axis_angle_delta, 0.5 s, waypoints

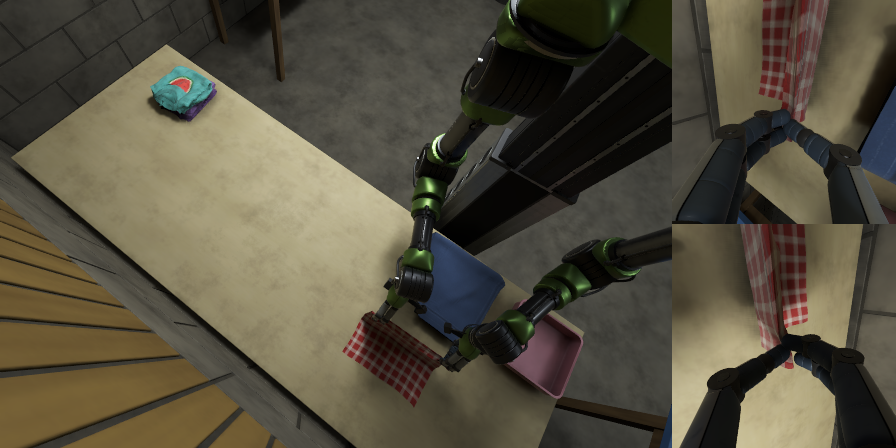R 420 -139 126, 54 -2 -84, 84 -3 54, 0, tips 0 -3 142, 12 6 143, -12 17 147. L 429 89 126, 54 -1 -84, -84 3 -54, 0, tips 0 8 145, 12 -2 146, -12 -3 147. Base. Camera 610 -275 1113, -34 -12 -93, -54 84 8

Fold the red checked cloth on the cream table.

right position: 0.3 -0.2 -0.5; rotation: -0.31 0.95 0.06 1.0; gripper: 0.0; thumb: 0.0 0.5 -0.3; index: 0.0 -1.2 -0.7; middle: 0.0 0.0 0.0
left position: 0.3 0.2 -0.5; rotation: 0.45 0.89 0.06 1.2; thumb: 0.0 -2.5 -1.5; index: 0.0 1.7 -0.9; middle: 0.0 1.9 -1.0
base: 0.0 0.0 0.0
